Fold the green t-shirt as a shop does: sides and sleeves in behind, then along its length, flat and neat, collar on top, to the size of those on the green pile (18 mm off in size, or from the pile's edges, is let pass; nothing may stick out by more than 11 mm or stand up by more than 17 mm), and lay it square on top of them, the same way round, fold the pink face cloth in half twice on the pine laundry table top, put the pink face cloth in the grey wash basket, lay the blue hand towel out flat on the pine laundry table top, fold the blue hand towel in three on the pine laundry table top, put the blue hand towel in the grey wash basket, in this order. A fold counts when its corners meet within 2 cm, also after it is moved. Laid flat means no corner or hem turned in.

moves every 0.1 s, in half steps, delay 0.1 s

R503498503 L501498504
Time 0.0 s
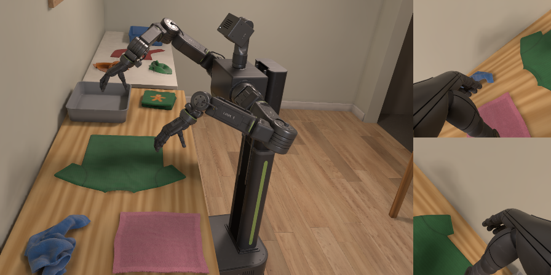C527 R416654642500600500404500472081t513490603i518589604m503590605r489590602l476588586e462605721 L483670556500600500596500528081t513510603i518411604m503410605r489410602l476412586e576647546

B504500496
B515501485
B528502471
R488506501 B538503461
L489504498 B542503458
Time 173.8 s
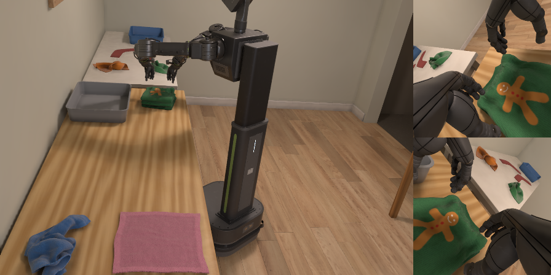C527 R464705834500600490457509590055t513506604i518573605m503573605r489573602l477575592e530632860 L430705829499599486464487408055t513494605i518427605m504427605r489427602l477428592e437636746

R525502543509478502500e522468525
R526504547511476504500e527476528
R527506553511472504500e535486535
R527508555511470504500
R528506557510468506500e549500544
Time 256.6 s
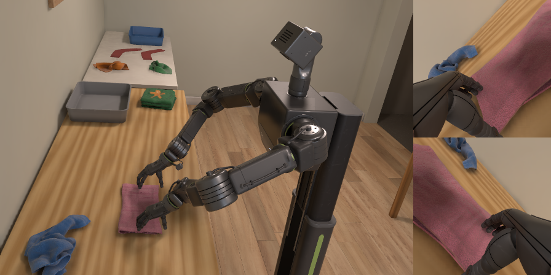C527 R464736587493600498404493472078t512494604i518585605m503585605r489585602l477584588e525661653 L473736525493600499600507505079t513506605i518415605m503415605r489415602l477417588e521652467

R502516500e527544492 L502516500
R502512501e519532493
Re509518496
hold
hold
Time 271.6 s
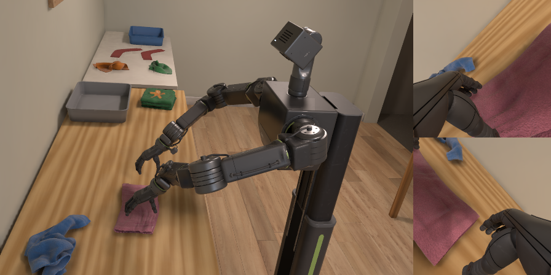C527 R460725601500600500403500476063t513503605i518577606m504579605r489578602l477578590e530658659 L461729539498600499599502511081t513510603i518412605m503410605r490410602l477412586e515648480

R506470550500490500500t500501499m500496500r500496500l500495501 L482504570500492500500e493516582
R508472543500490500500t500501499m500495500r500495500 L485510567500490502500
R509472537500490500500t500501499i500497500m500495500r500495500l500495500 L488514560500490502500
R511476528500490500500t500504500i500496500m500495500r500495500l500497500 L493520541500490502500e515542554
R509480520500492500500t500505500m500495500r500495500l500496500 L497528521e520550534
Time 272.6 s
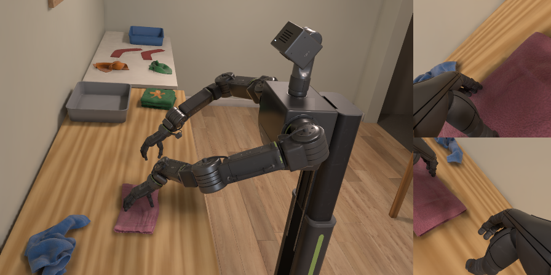C527 R462717614500600500406500466044t512511604i518568606m504567605r489566602l477568592e537647668 L456738556499600499598502520081t512511603i518413605m503410605r490410602l477413586e518663502

Rt501507499i500496499m500497499 L503500497i500498499
Rt500498500i500499500m500499500
Rt500498500 Li500497499m501501500
Ri500501500 L503500497502506501500t501499500
L505500495502510501500i500496499e503508485
L506500492500514500500
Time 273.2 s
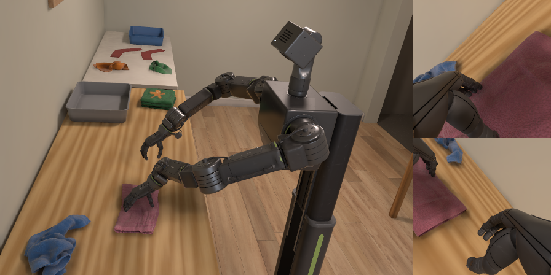C527 R462717614500600500406500466039t513514604i518565606m504566605r489566602l477568592e537647668 L457738556498600499598502520081t513511603i518411604m503410605r490410602l477413586e518663502

L506500492500516500500e506512480
L506500492500518500500t499500500i499500500
L507500494502518500500i500501500m500501500
L507500494502518500500t498500500
L507500494502520500500
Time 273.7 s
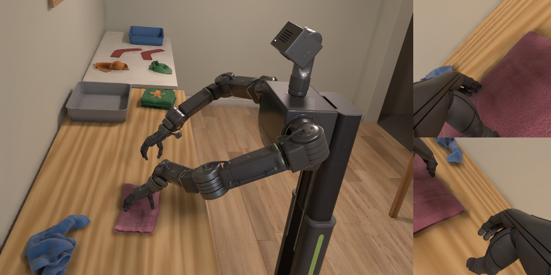C527 R462717614500600500406500466040t513513604i518565605m504566605r489566602l477568592e537647668 L457738554498600500600502507081t514510603i517410604m504410605r490410602l477413586e519664497

L506500492500522500500t498499499m500501500
L506500490500522500500
L508500490500522502500t499498500
L508500490500524502500t499498500
L508500490500526500500t499497501
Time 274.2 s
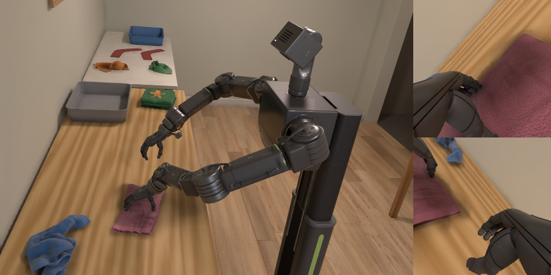C527 R462717614500600500406500466040t513513604i518565605m504566605r489566602l477568592e537647668 L458739553498600500600502491081t513510602i518411604m503410605r490410602l477413586e519664491

L508500490500528500500t499497501
L508500490502528500500
L508500490502528500500e495484481
L508500490500530500500m500501501
L507500488500530500500
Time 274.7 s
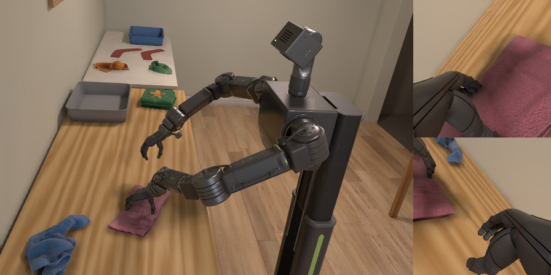C527 R462717614500600500406500466040t513513604i518565605m504566605r489566602l477568592e537647668 L460738551498600501596502470081t513506603i518411604m503411605r490410602l477413586e519661486

L509500487500532500500t499500500
L509500487500532500500
L509500487500532500500
L507500488502532500500
L508502490500532500500
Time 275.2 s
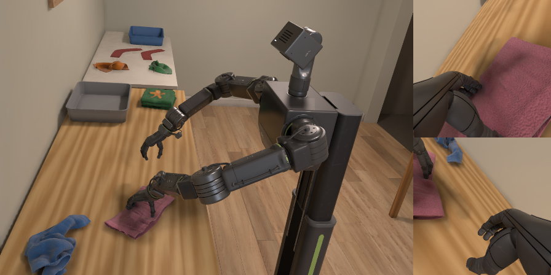C527 R462717614500600500406500466040t513513604i518565605m504566605r489566602l477568592e537647668 L461738549498600501586502448081t513506604i518411604m503410606r490410602l477413586e518657481

L508502490500532500500
L508500490500530500500m501500500e494478499
L509500487500530500500e494482499
L509502487500528500500e494486501
L508502490500528500500e497492503
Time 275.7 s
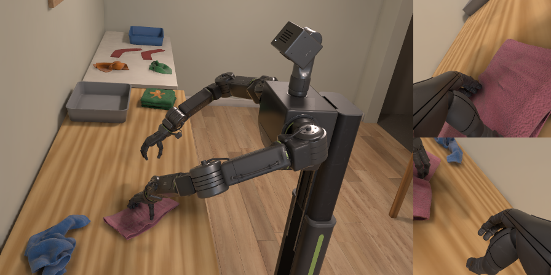C527 R462717614500600500406500466040t513513604i518565605m504566605r489566602l477568592e537647668 L462738547498600502571502429081t513506604i518411604m503410606r490410602l477413586e516652480

L506500490500526500500m500501500e505506495
L508500492500526500500e510520489
L510500491502524500500e513528487
L508500492502524500500
L508500492500522500500
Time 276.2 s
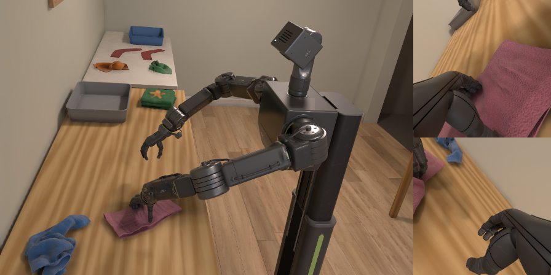C527 R462717614500600500406500466040t513513604i518565605m504566605r489566602l477568592e537647668 L463738545499600502555502416081t513506604i518411604m503410605r490410602l477413586e517653479

L508502492500522500500
L506502492500520500500
L506502492500518500500
L507500494500518500500
L507500494502518500500
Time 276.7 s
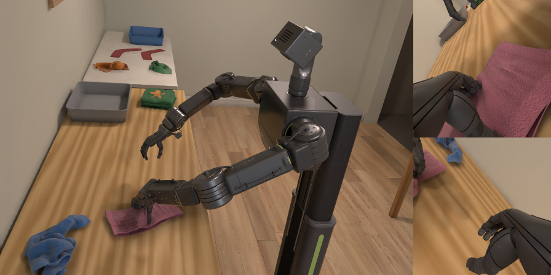C527 R462717614500600500406500466040t513513604i518565605m504566605r489566602l477568592e537647668 L464739544499600502541502409081t513506604i518411604m503410605r490410602l477413586e519658477

L507500494502518500500
L507502494502516500500
L505500495500510500500
hold
hold
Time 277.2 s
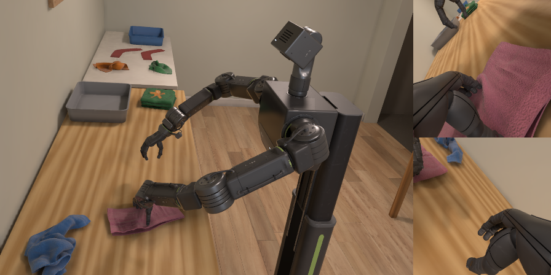C527 R462717614500600500406500466040t513513604i518565605m504566605r489566602l477568592e537647668 L465738543499600503529503404081t513506604i518411604m503410605r490410602l477413586e521661477

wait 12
Lm501501499
hold
hold
hold
Lm500500501
hold
Lm500500501
hold
Lm500499500
hold
hold
hold
Lm499499500
hold
hold
hold
hold
hold
hold
Lm500501500
hold
hold
hold
R509498486500498500500r500499500l500499500
R514498472501496498500r500498500l500498500
R519500460501494498500t500505500i500497500m500499500
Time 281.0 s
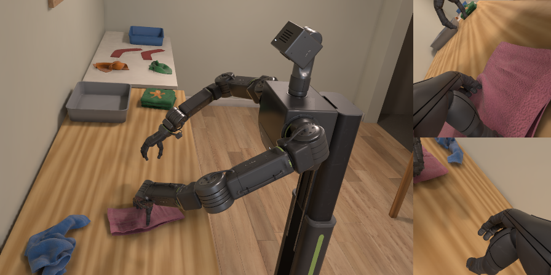C527 R462717613500600500406500466040t513513604i518565605m504566605r489566602l477568592e537647668 L465738543499600502529503404081t513506604i518411604m503410605r490410602l477413586e521661477

R518500457501494498500t500502500i500498500m500498500r500498500l500498500
R520502456501496498500t500506500i500497500 Lm501500500
R522502454501494498500t500500501i500499500m500498500l500498500
R523502451501494498500t500504500i500498500m500499500r500499500l500499500
R524504447501494496500t500499500i500499500m500498500r500498500l500499500
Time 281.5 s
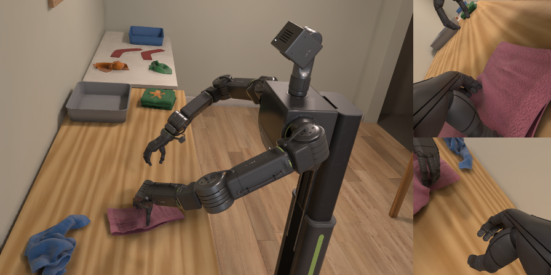C527 R467718604502600501408503462033t513517605i518563605m504563605r489564602l477565592e535650666 L465738543499600502529503404081t513506604i518411604m504410605r490410602l477413586e521661477

R525506441501494498500l500499500
R526508438501494498500t500499500i500499500m500498500r500498500l500498500
R529508433500492498500
R529510431500492498500t500501500i500499500r500499500
R530512429500492498500t500505499i500498500l500499500 Lm500500501
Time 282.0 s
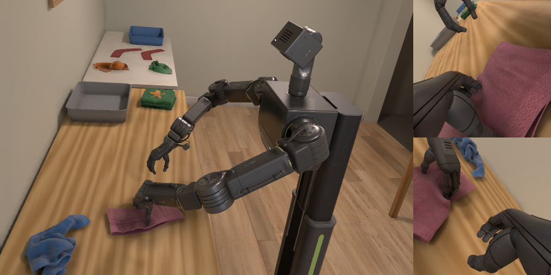C527 R472720590504600502410505457031t513517605i518561605m504561605r489561602l477563592e531654662 L465738543499600502529503404081t513506604i518411604m504410605r490410602l477413586e521661477

R532512427500492500500t500502500m500499500r500499500l500499500
R532514420500492500500t500505499i500498500l500499500
R532516416499492502500t500499500i500499500m500498500r500498500l500498500 Lt500501500m499500500
R532522416499492502500t500504500i500498500m500499500l500499500
R531526421499494502500t500498500i500501500m500501500l500499500
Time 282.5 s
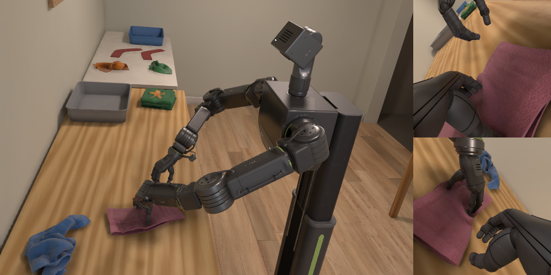C527 R479723573504600502413505452025t513521604i518559605m504559605r490560602l477561592e526662653 L465738543499600502529503404081t513506604i518411604m503410606r490410602l477413586e521661477

R527530432499494502500t500499500i500501500m500499500 Lm500500499
R524534445i500501500
R517542461
R514550472
R510550483500502500500
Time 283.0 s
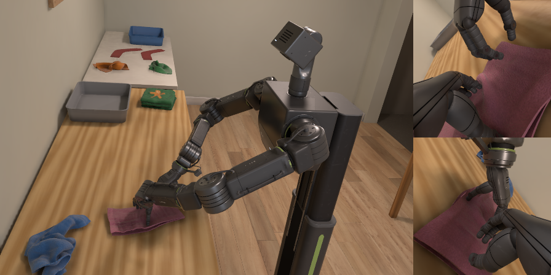C527 R484731560503600502414503449026t513520604i518559605m504558605r490559602l477561592e523670643 L465738542499600502529503404081t513506604i518411604m503410605r490410602l477413586e521661477

R512542489500506500500e502518481
R516526490500510500500e486500485
R525508478498514500500e444454472
R526500481500518500500i500499500e403400453
R526500488500520498500e395382437
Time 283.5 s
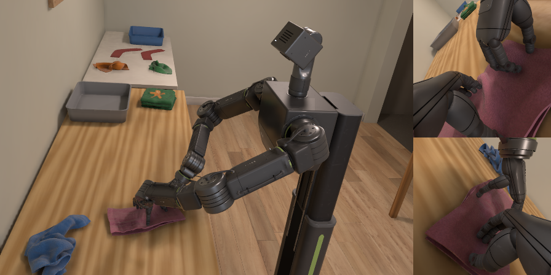C527 R487738556503600500411503454026t513520604i518559605m504558605r490559602l477561592e521672639 L465738543499600502529503404081t513506604i518411604m503410605r490410602l477413586e521661477

R518502500502522500500m499501500e416400432
R520500499502522500500e452446446 Lm500501501
R519500495502520500500t500499501
R515500494502514500500m500500501
hold
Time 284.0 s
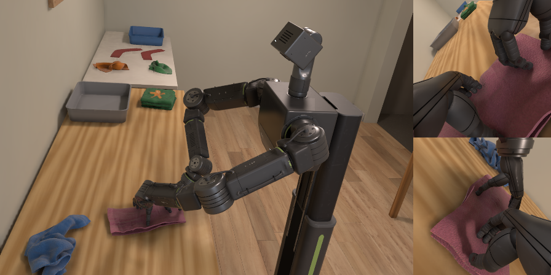C527 R492738555503600500405503469026t513520604i518559605m503559605r490559602l477561592e505655627 L465738542499600502529503404081t514506604i518411604m503410605r490410602l477413586e521661477

hold
Lt499500499
hold
hold
Ri500498500 Lt499500500m501501500
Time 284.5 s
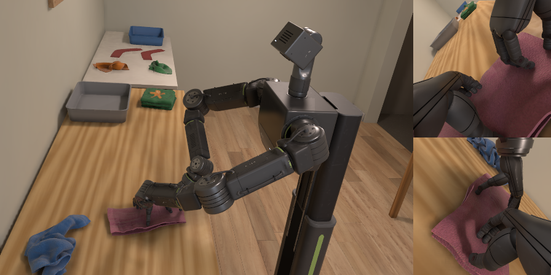C527 R492738554503600501404503471026t512520605i518559605m503559606r490559602l477561592e505655626 L465738542499600503529503404081t513506603i518411604m503410606r490410602l477413586e521661477

hold
Rt500498500
Rm501500500
hold
hold
hold
Rm500500499
hold
Rt501499500i500499500
Lm500500499
Rm499501501
Lm499500500
hold
hold
hold
Rt500500499
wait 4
Rt500502500i500497499m500499500r500495500l500495500
Rt500507499i500494498m500498499r500494500l500493500 Lm500501500
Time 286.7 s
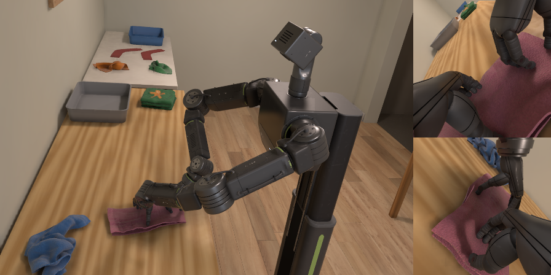C527 R492738554503600501404503471026t513520604i518558606m503559605r490559602l477561592e505655626 L465738542499600503529503404081t513506603i518411604m503410605r490410602l477413586e521661477

Rt501512498i500492498m500496499
Rt501510498r500497500
Rt500505499i500497500r500498500l500498500 Lm501500501
Rt500499500r500497500l500498500
Rt499496502i500500501r500497500l500497500
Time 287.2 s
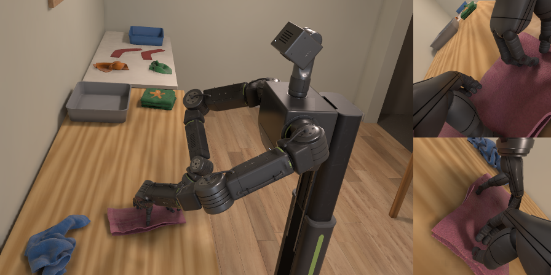C527 R492738554503600501404503471011t514530602i518551604m503556604r490553602l477554592e505655626 L465738542499600503529503404081t513506603i518411604m503410605r490410602l477413586e521661477

Ri500501501
Rt500496502m500499501r500498500
Rm500498501r500498500l500499500
Rr500498500l500498500
Ri500500501m500498500r500498500 Lm500500499
Rl500498500
Ri500499500m500498499
Rm500497500r500499500
